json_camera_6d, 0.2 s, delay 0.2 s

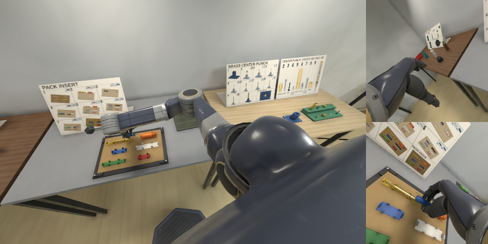R -296 68 665, 0 67 74, -23 -72 65, 12, tips 15 33 124, 24 60 125, 6 60 125, -10 42 56, -22 42 51. L -616 253 271, -35 52 78, 86 51 5, 96, tips 15 12 123, 21 -106 124, 4 -106 125, -13 -107 122, -28 -104 102. Base. Head -40 48. Camera 627, 0 -67 -74
{"right": {"position": [-0.296, 0.068, 0.665], "rotation": [-0.974, 0.166, -0.157, -0.228, -0.721, 0.654], "gripper": 0.012, "thumb": [0.015, 0.033, 0.124], "index": [0.024, 0.060, 0.125], "middle": [0.006, 0.060, 0.125], "ring": [-0.010, 0.042, 0.056], "little": [-0.022, 0.042, 0.051]}, "left": {"position": [-0.616, 0.253, 0.271], "rotation": [0.375, -0.686, 0.623, 0.859, 0.511, 0.045], "gripper": 0.096, "thumb": [0.015, 0.012, 0.123], "index": [0.021, -0.106, 0.124], "middle": [0.004, -0.106, 0.125], "ring": [-0.013, -0.107, 0.122], "little": [-0.028, -0.104, 0.102]}, "base": [0.000, 0.000, 0.000], "head": [-0.697, 0.837]}

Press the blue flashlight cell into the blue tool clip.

{"right": {"position": [-0.343, 0.122, 0.635], "rotation": [-0.974, 0.166, -0.155, -0.227, -0.721, 0.654], "gripper": 0.000, "thumb": [0.018, 0.056, 0.115], "index": [0.022, 0.048, 0.120], "middle": [0.005, 0.049, 0.120], "ring": [-0.010, 0.042, 0.056], "little": [-0.021, 0.042, 0.051]}, "left": {"position": [-0.617, 0.254, 0.271], "rotation": [0.376, -0.687, 0.622, 0.859, 0.510, 0.045], "gripper": 0.096, "thumb": [0.015, 0.012, 0.123], "index": [0.021, -0.106, 0.124], "middle": [0.004, -0.106, 0.125], "ring": [-0.013, -0.107, 0.122], "little": [-0.028, -0.104, 0.102]}, "base": [0.000, 0.000, 0.000], "head": [-0.697, 0.837]}
